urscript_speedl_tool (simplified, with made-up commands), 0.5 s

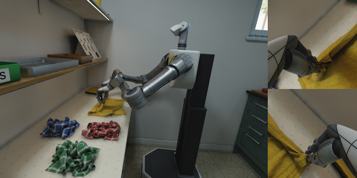R -256 450 1431, -3 100 0, -98 -3 -19, 0, tips 17 42 135, 26 54 136, 5 51 136, -11 52 131. L -231 428 1139, -10 100 1, 96 10 -26, 0, tips 17 -42 135, 26 -55 136, 8 -55 136, -11 -52 132. Base. Camera 1313, 2 26 97, 100 -7 0

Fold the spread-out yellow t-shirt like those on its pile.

right: speedl(in_tool([-0.014, 0.063, -0.012, 0.01, 0.01, -0.06]), a=5)
right: rq_move(254)
right: set_thumb([0.000, 0.000, 0.000])
right: set_index([0.000, 0.000, 0.000])
right: set_middle([0.000, 0.000, 0.000])
right: set_ring([0.000, 0.000, 0.000])
left: speedl(in_tool([-0.033, -0.115, -0.035, 0.15, -0.04, 0.00]), a=5)
left: rq_move(255)
left: set_thumb([0.000, 0.000, 0.000])
left: set_index([0.000, 0.000, 0.000])
left: set_middle([0.000, 0.000, 0.000])
left: set_ring([0.000, 0.000, 0.000])
set_base([0.000, 0.000, 0.000])
